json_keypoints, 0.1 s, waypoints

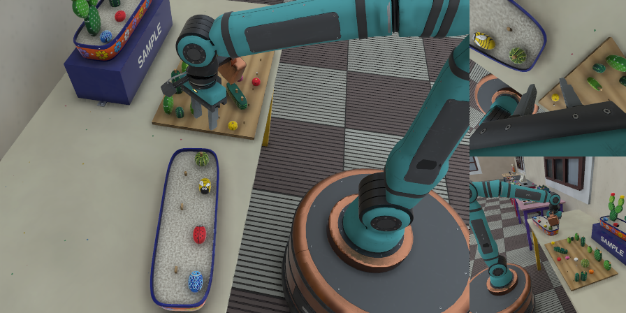R 570 -4 882, 1 2 -100, 81 -58 0, 47. Camera 375 655 1583, 11 -61 -78, -98 -18 0
{"arm": {"points": [568.7, -5.9, 1002.4, 542.4, 15.3, 882.6, 596.7, -23.4, 882.3]}}

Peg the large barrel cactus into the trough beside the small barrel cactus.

{"arm": {"points": [578.8, -116.8, 1000.3, 554.6, -93.6, 880.4, 603.3, -139.0, 880.2]}}
